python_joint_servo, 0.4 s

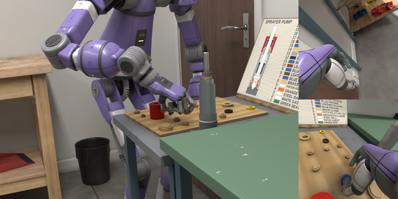R joints 47 52 -34 95 76 -51 -2, 494 -215 804, -14 31 -94, 90 43 0, 21, tips 17 22 106, 17 72 108, 6 43 74, -10 40 66. L joints 17 30 -59 47 -91 -26 151, 197 276 435, 0 0 -100, -100 1 0, 34, tips 15 -22 124, 21 -72 125, 4 -71 126, -12 -72 122. Torso joints 430. Base. Camera 1365 -990 1121, -78 59 -22, 62 78 -7
right.servo_j([0.829, 0.909, -0.586, 1.666, 1.322, -0.883, -0.039])
right.gripper.move(0.021)
right.move_thumb(0.017, 0.022, 0.106)
right.move_index(0.017, 0.072, 0.108)
right.move_middle(0.006, 0.043, 0.074)
right.move_ring(-0.010, 0.040, 0.066)
left.servo_j([0.300, 0.523, -1.028, 0.828, -1.593, -0.449, 2.639])
left.gripper.move(0.034)
left.move_thumb(0.015, -0.022, 0.124)
left.move_index(0.021, -0.072, 0.125)
left.move_middle(0.004, -0.071, 0.126)
left.move_ring(-0.012, -0.072, 0.122)
torso.move(0.430)
base.move(0.000, 0.000, 0.000)

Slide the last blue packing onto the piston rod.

right.servo_j([0.906, 0.804, -0.633, 1.612, 1.231, -0.911, 0.015])
right.gripper.move(0.022)
right.move_thumb(0.017, 0.021, 0.107)
right.move_ring(-0.010, 0.040, 0.065)
left.move_thumb(0.015, -0.022, 0.125)
left.move_index(0.021, -0.071, 0.125)
left.move_middle(0.004, -0.072, 0.126)
left.move_ring(-0.012, -0.073, 0.122)
